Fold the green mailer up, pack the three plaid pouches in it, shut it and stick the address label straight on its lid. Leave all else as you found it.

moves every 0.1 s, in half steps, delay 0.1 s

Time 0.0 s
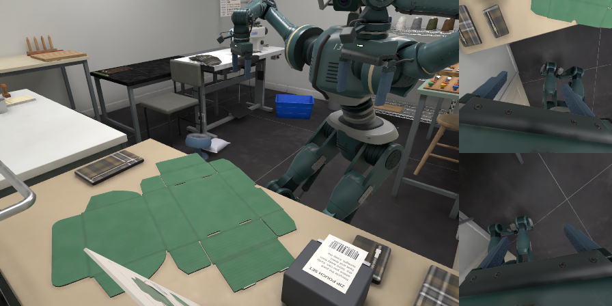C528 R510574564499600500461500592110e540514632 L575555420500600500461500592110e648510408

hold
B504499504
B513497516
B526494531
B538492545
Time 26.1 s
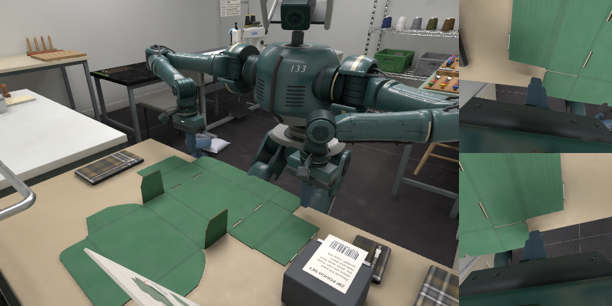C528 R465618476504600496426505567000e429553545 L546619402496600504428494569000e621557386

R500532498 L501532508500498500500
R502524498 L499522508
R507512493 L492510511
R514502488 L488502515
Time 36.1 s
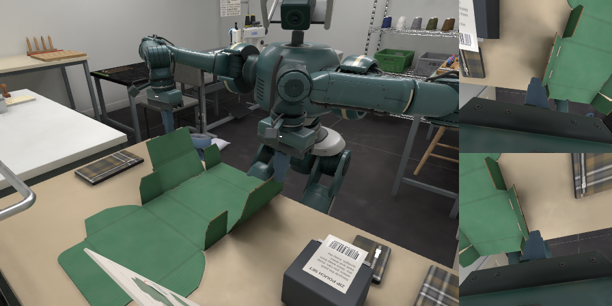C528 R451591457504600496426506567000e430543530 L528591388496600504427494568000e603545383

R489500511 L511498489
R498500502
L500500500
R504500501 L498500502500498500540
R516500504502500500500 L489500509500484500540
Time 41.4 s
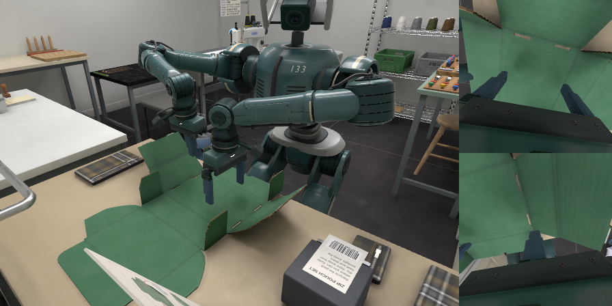C528 R470607451507599508425500566000e432545513 L496612411499600500433500425110e566546387

L523442525
L532472534
L533504537
L521544523
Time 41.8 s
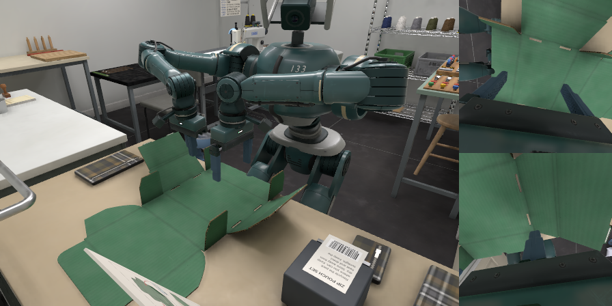C528 R470607451507599508425500566000e432545513 L501602417499600500433499425110e570539387

L505576507e491528495
L495590495e484536496
L493584491
L493566491503500496500
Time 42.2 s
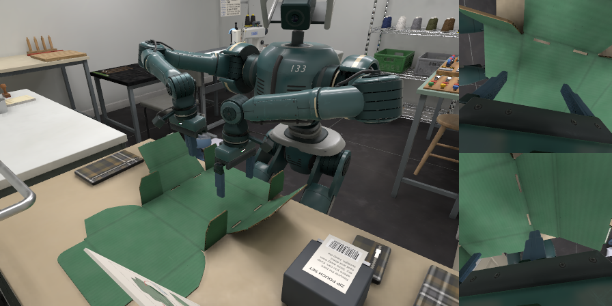C528 R470607451507599508425500566000e432545513 L502618419500600500434500425110e568544386

L495548493505500495500
L497534496507500495500
L500528500509500495500
R498504498500500500500 L500530500
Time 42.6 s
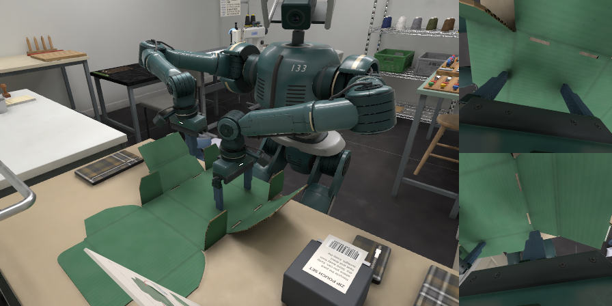C528 R470607451507599508425500566000e432545513 L501624417501600502434503425108e566550386

hold
hold
hold
L502530500509502491500
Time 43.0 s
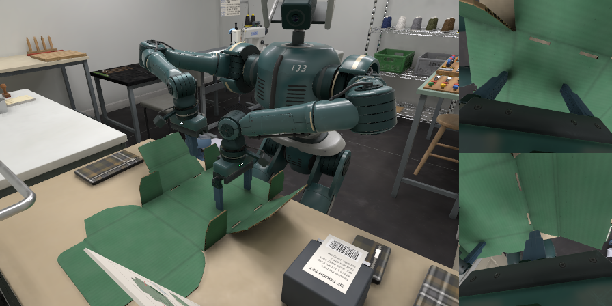C528 R471607451507599508425500566000e432545513 L501625417501600501434501425108e566550386

hold
R495502495
hold
hold
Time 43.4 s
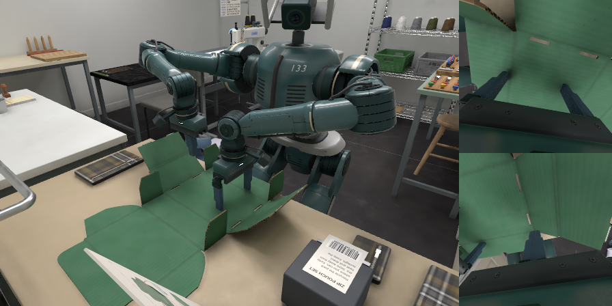C528 R470607451507599508425500566000e432545513 L501625417501600501434501425108e566550386

hold
R511476506 L502520498509502493500
R530454520500502500500 L503510496507502495500
R556458552500504500500 L503496494502502498500
R578480581e500476528 L501482492500500500500
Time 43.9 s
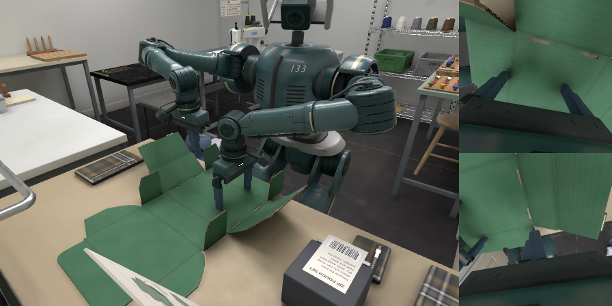C528 R473602453507600507425500566000e432543514 L501624417501600501434501425109e566550386

R585504592 L492474485500500502500
R577528587 L485480478
R548556553 L483490478500500500500
R519574521 L484498482
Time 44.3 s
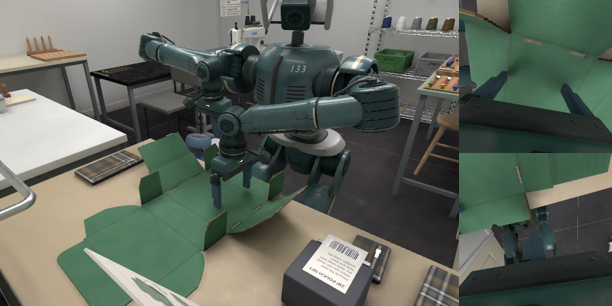C528 R490602471506600507426500567000e432540519 L500621414499600500434500425110e568548386

R503566504e496528487 L488502486
R500548500 L491502491
R500526500 L495500495
hold
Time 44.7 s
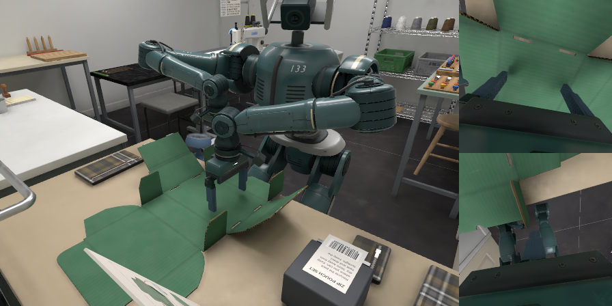C528 R492616473507599507426500567000e431546516 L497620411500600500434500425110e566549386

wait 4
R502500500
hold
R502500500
hold
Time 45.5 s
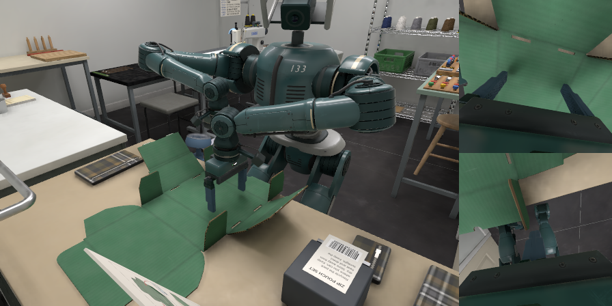C528 R493617474507599507426500567000e431547516 L497620410500600500434500425110e566549386

hold
R498504500 L500512500
R498510498 L500524500
R499514494 L500532500
R499512494 L500532500
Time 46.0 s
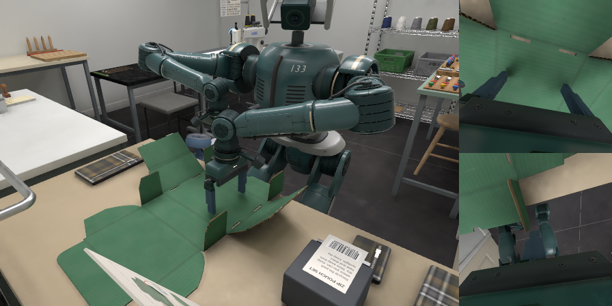C528 R492618473507599507426500567000e431547515 L497623410500600500434500425110e566550386

R497510496 L500526500
R497508496 L500532500
R493494491
R488482486
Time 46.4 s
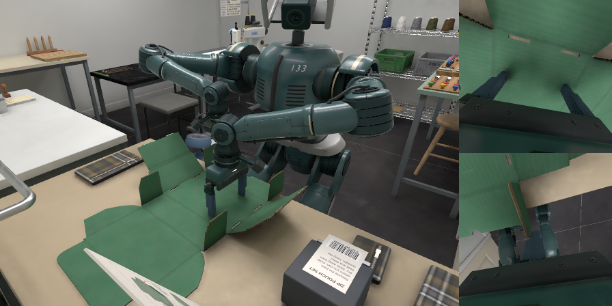C528 R492620472507600507426500567000e431548514 L497625410500600500434500425109e565551386

R486476484
R486472484
R484470484
R482468482
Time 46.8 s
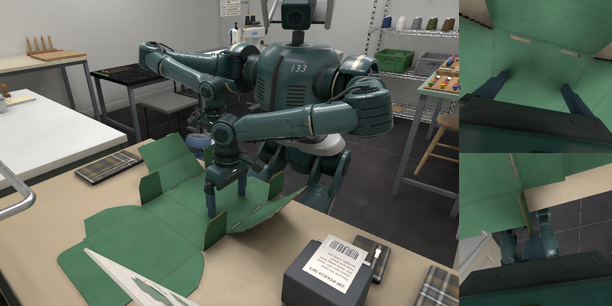C528 R490614470507600507426500567000e431546515 L497625410500600500434500425109e565552386

R475466473
R470468466
R463474459
R509516509500500500500 L498502498
